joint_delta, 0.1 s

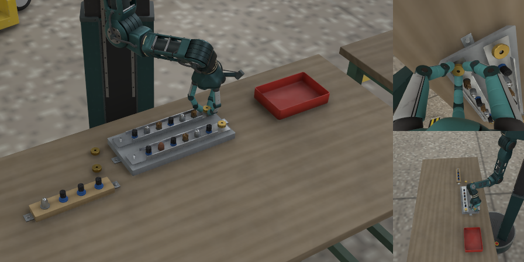R joints -51 -1 103 41 -103 92, 204 268 43, 0 0 -100, 85 -52 0, 19, tips 0 -18 152, 15 9 152, -15 9 152. Torso joints 813. Base. Camera 1784 60 1229, -77 9 -63, 8 100 4

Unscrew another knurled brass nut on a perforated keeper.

R499502498500497500502t500498500i501501500m499501500
